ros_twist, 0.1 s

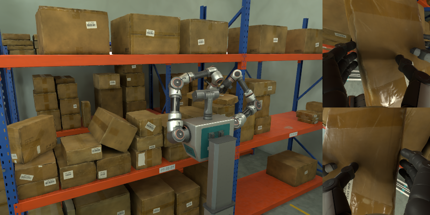R 338 -349 1652, 40 54 -74, 51 -80 -30, 84, tips 0 -46 144, 23 55 146, 0 56 146, -23 56 146. L 282 -207 1652, 66 -25 -71, 4 -93 37, 79, tips 0 49 145, 23 -47 146, 0 -47 147, -23 -47 147. Base. Camera -1250 1113 1997, 85 -48 -22, -49 -87 0

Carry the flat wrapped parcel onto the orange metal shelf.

right_twist: {linear: {x: -0.024, y: -0.006, z: -0.022}, angular: {x: 0.07, y: 0.04, z: 0.13}}
right_gripper: {position: 0.069}
right_thumb: {thumb_x: 0.000, thumb_y: 0.000, thumb_z: 0.000}
right_index: {index_x: 0.000, index_y: 0.000, index_z: 0.000}
right_middle: {middle_x: 0.000, middle_y: 0.000, middle_z: 0.000}
right_ring: {ring_x: 0.000, ring_y: 0.000, ring_z: 0.000}
left_twist: {linear: {x: -0.024, y: -0.005, z: -0.028}, angular: {x: -0.03, y: -0.03, z: 0.08}}
left_gripper: {position: 0.064}
left_thumb: {thumb_x: 0.000, thumb_y: 0.000, thumb_z: 0.000}
left_index: {index_x: 0.000, index_y: 0.000, index_z: 0.000}
left_middle: {middle_x: 0.000, middle_y: 0.000, middle_z: 0.000}
left_ring: {ring_x: 0.000, ring_y: 0.000, ring_z: 0.000}
cmd_vel: {linear: {x: 0.000, y: 0.000}, angular: {z: 0.00}}
